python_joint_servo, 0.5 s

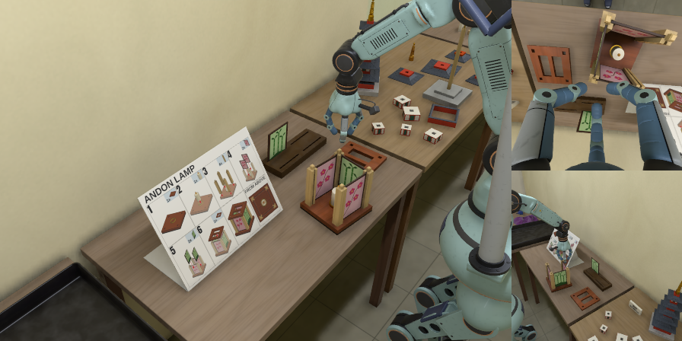R joints -9 12 113 -5 48 -53, 414 59 246, 1 -4 -100, 43 90 -3, 34, tips 0 -25 146, 21 13 146, -21 12 147. Torso joints 278. Base. Camera -212 1126 1104, 52 -57 -63, -75 -66 -2
arm.servo_j([-0.163, 0.214, 1.966, -0.080, 0.830, -0.917])
arm.gripper.move(0.034)
arm.move_thumb(0.000, -0.025, 0.146)
arm.move_index(0.021, 0.013, 0.146)
arm.move_middle(-0.021, 0.012, 0.147)
torso.move(0.278)
base.move(0.000, 0.000, 0.000)

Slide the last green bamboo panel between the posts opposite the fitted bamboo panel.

arm.servo_j([-0.107, 0.513, 1.442, -0.048, 1.036, -0.459])
arm.move_index(0.022, 0.013, 0.146)
arm.move_middle(-0.021, 0.013, 0.147)
